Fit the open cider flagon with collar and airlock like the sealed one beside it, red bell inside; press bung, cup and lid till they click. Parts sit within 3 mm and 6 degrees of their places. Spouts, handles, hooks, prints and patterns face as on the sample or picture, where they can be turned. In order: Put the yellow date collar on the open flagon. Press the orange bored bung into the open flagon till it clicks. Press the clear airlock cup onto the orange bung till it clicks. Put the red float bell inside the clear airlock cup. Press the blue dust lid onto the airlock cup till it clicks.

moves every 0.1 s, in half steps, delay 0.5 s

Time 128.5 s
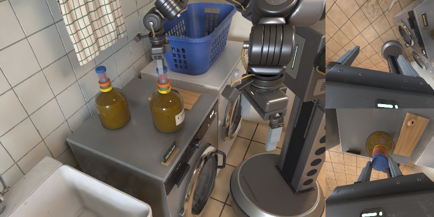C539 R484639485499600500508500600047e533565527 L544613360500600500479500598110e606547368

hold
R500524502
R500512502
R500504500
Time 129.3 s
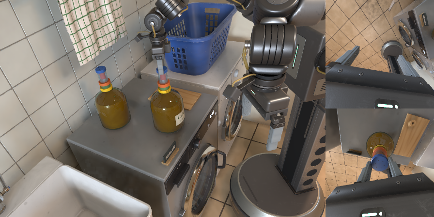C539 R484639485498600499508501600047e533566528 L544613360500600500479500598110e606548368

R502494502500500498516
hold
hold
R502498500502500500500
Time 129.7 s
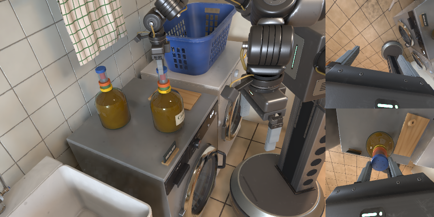C539 R484639485499600500508500600047e533565528 L544613360500600500479500598110e606548368

hold
R500502500
hold
hold
hold
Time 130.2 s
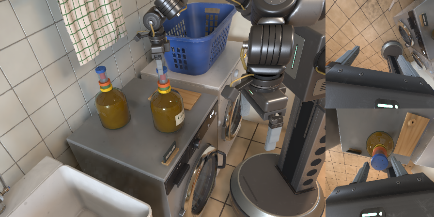C539 R484639485500600500508500600063e534565527 L544613360500600500479500598110e606547368

R500496500
R500492500
R502480500
R508470500500500500514
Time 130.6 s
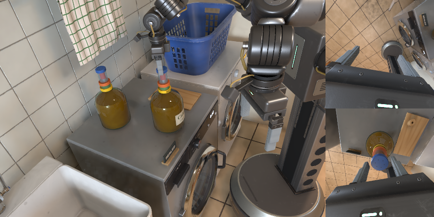C539 R484639485500600500508500600063e534565527 L544613360500600500479500598110e606547368

R527458500
R548452504500500500540
R566452504500500500538e533450538
R575456504500500500525e538446541
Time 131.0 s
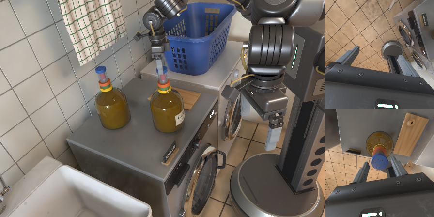C539 R484637485500600500508500600063e534564526 L544613360500600500479500598110e606547368

R572464503e533456538
R562472503
R544484503
R525490501
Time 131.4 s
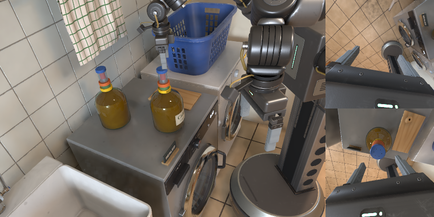C539 R490629485500600500508500600093e538559528 L544613360500600500479500598110e606547368

R510496500
hold
hold
hold
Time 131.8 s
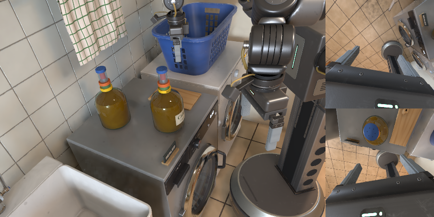C539 R505622486499600500508500600110e545550538 L544613360500600500479500598110e606548368

hold
hold
hold
hold
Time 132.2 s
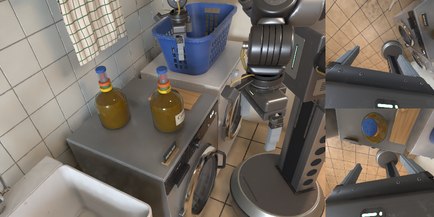C539 R506621486500600500508500600110e545549538 L544613360500600500479500598110e606548368

hold
hold
hold
hold
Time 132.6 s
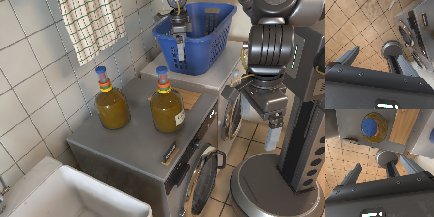C539 R506621486500600500508500600110e545549538 L544613360500600500479500598110e606548368

hold
hold
hold
hold
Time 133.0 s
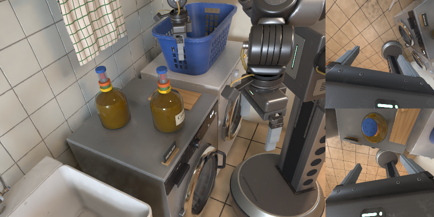C539 R506621486500600500508500600110e545549538 L544613360500600500479500598110e606548368

done
